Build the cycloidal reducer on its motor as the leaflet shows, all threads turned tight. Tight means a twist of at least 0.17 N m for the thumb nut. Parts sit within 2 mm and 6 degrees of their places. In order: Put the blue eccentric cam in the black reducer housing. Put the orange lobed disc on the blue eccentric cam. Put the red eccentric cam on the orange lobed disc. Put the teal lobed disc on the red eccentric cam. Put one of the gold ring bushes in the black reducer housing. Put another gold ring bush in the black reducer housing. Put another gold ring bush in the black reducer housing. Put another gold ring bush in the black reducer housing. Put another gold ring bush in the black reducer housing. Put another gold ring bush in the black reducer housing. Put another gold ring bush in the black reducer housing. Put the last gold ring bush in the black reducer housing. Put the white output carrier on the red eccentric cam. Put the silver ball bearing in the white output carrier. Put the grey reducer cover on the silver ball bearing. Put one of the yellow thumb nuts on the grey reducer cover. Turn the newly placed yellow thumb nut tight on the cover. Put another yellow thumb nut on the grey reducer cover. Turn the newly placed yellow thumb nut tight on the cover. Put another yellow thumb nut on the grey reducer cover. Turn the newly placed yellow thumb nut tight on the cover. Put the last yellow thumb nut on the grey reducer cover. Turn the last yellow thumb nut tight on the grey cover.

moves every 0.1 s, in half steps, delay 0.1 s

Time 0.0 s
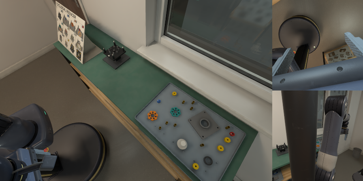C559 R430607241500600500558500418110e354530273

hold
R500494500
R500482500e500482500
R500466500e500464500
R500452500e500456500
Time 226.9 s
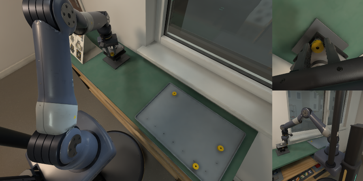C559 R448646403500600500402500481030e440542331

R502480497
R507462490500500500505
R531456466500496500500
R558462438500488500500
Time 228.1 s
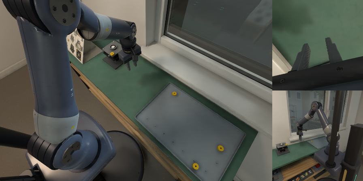C559 R485640367500600501423500436035e456526309

R592512405498456499500
R592512405498456499500
R592514405498456499500
R590514404498454499500
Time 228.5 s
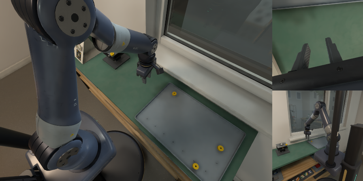C559 R505643346500600500449500414035e465525300

R589512406500456500500
R592512405500456500500
R594514407498456499500
R592514405498456499500
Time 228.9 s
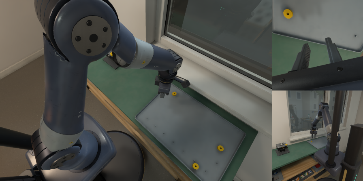C559 R525646326499600501480501402035e476526292

R593514404498454499500
R592512405498454499500
R591512407498456499500
R592512405501456498500
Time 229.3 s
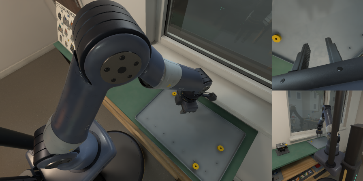C559 R545650305499600500513500401035e488532283

R591512407501456498500
R591514407498456499500
R592516408498456499500
R590518409498460499500
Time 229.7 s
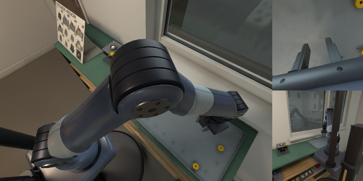C559 R565653285500600501545501411035e500541273

R578524418498472499500
R565530433498482499500
R540530460
R517526483
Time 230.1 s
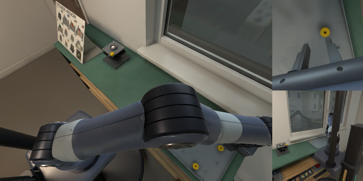C559 R583658267499600500564500423035e511555264

R502514497
R498504499501500498500
hold
hold
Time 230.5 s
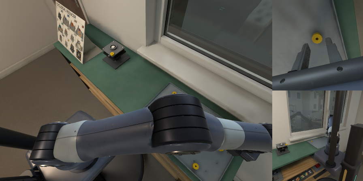C559 R585662264500600500565500424035e513559262

hold
hold
R498498503
R497498505
hold
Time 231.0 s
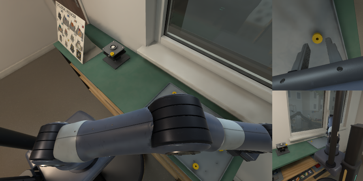C559 R585662265500600500565500424035e513559262

hold
R498498499
hold
R498508499
R500528500
R500536500
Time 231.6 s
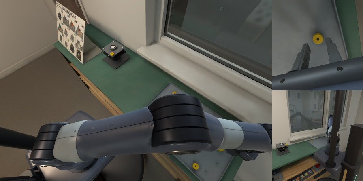C559 R585664265500600500565500424035e513559263

R500530500
R500520500
R498514499
R497508501
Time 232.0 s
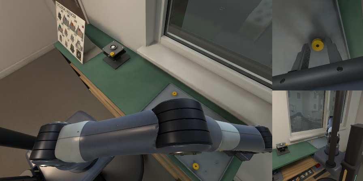C559 R585670265500600500565500424035e515563263

R497502501
hold
R498498499500500500465
hold
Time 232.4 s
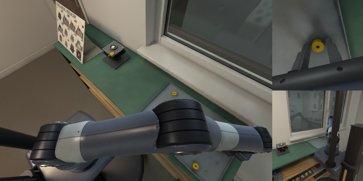C559 R585671265500600500565500424035e515564263

hold
hold
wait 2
R496476502
R490454510500498500500
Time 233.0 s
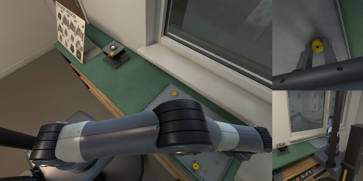C559 R585671265500600500565500424023e515564263

R468442539500490500500
R442444570500478500500
R426454593498462499500
R418468601500448500500
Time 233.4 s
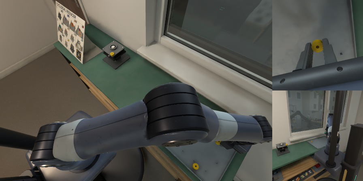C559 R579660273500600500571500429023e509553267

R417478603501442503500
R416480605501442503500
R416480605500442500500
R416480605500440500500
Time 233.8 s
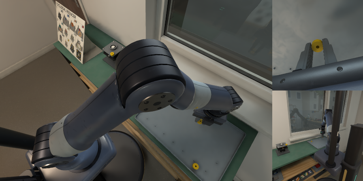C559 R561655296500600500593500464023e499541279

R417482603502442501500
R417482603502442501500
R417480603500440500500
R417480603500440500500
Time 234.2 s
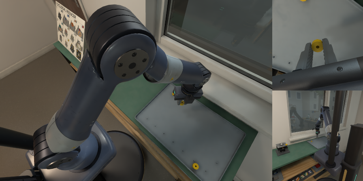C559 R543651319500600500600500508023e488534290

R419480604502442501500
R419482604501442503500
R419480604502442501500
R417480603502440501500
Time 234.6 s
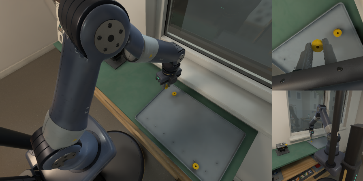C559 R525647342500600499586500550023e477531300

R417480603500440500500
R420482603500442500500
R420482603502442501500
R420480603502442501500
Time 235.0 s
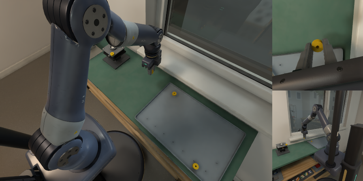C559 R507643365501600499556500583023e467532310

R418480601502442501500
R417480603500442500500
R420482603500442500500
R420480603502442501500
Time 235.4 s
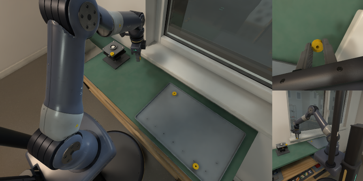C559 R489639387501600500514500599023e459537321

R420480603502442501500
R421480601502444501500
R425482594502456501500
R433484583500472500500
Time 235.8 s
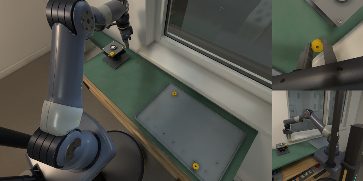C559 R471635411500600500470500595023e451547333

R452488559500486500500
R471492536502496501500
R488494514
hold
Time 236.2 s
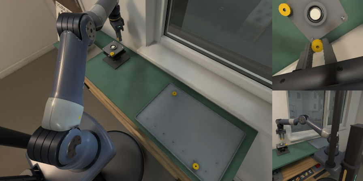C559 R460633425500600499458501591023e446560342

hold
hold
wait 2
R502496497
hold
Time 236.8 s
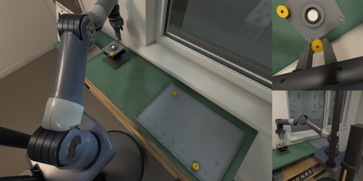C559 R460632425500600500458500591023e446561342

R501498496
hold
hold
B500501500
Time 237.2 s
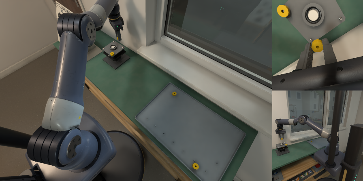C559 R460632425500600500458500591023e446560342

B500510500
B500525500
B500537500
B500539500
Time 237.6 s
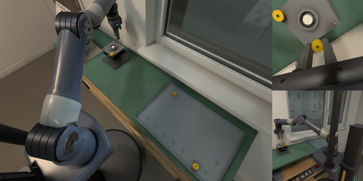C559 R456632429500600500458500591023e442561345

B500530500
B500515500
hold
hold
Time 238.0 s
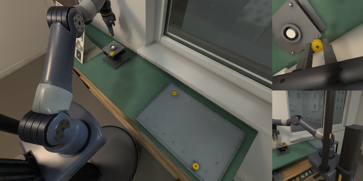C559 R447633437500600500458500591023e433560354

R499498497
hold
hold
hold
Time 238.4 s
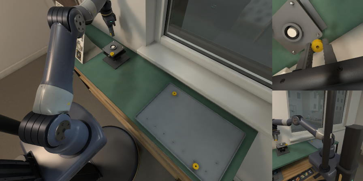C559 R448632437500600500458500591023e433560354

R499514497
R499532497
R498538496
R499534497
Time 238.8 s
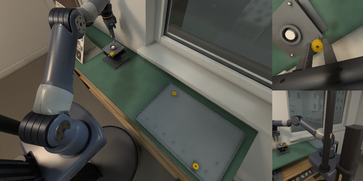C559 R448637437500600500458500591023e433562355

R499526497
R499516497
R499510497
R499510497
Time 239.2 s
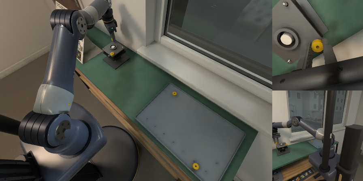C559 R447643437500600500458500591023e433563355

R499510497
R501506498
hold
hold
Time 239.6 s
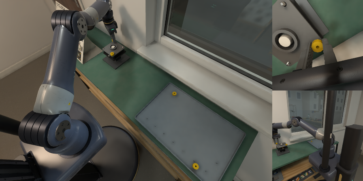C559 R447645437500600500458500591023e433564356

R499500497500548500500
R499500497500594500500
R499500497500612500500
R499500497500614500500
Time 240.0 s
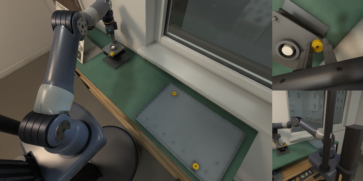C559 R447645437500600500501500600023e433564356

R499500497500614500500
R499500497500614500500
R499500497500614500500
R499500497500614500500
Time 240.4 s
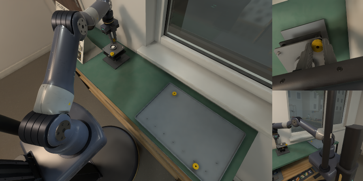C559 R447645437500600500576500565023e433564356

R499500497501616498500
R499500497501614498500
R499500497502614501500
R499500497502612501500
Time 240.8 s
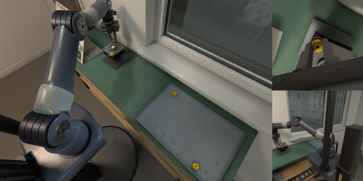C559 R448645437500600500599500485022e433564356

R499500497500612500500
R499500497500612500500
R499500497502614501500
R499500497502606501510
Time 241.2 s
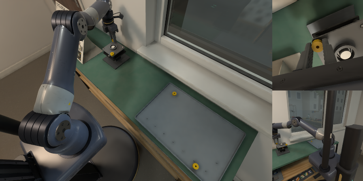C559 R448645437500600500554500416022e433564356

R499500497500564500507
R499498497500512500500
R499496497500454500500
R499496497502408501500
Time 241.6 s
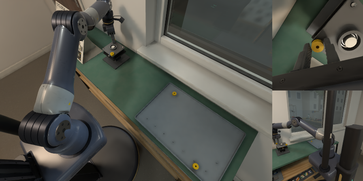C559 R447645437500600500525500403029e433565356

R501496498502386501500
R501496498500384500500
R499498497500384500500
R499498497500384500500
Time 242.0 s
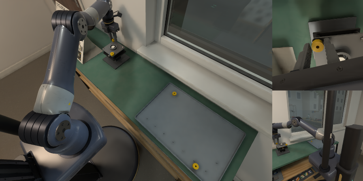C559 R448645437500600500588500453029e434564356

R499498497500384500500
R499498497500382500500
R499498497500382500500
R499498497501382498500
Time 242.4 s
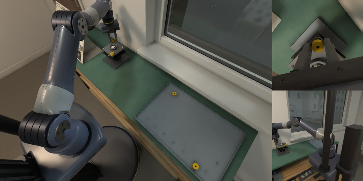C559 R447645437500600500592500539029e433565356

R499498497500384500500
R501496496500384500500
R501498496500384500500
R499498497500384500500
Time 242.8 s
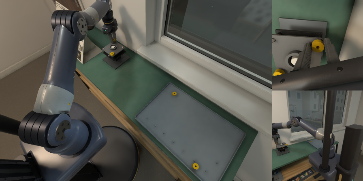C559 R447645437500600500529500596029e433564356

R499498497500384500500
R502498497500400500489
R501498496500482500500
R499500497500568500500
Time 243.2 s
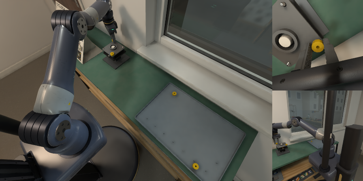C559 R447645437500600500457500590024e433564356

R499500497500610500500
R499500497500618500500
R501500496500616500500
R501500496500618500500
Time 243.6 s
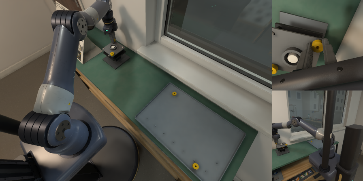C559 R447645437500600500534500594023e433564356

R501500496500618500500
R501500496500616500500
R501500496500616500500
R501500496500616500500
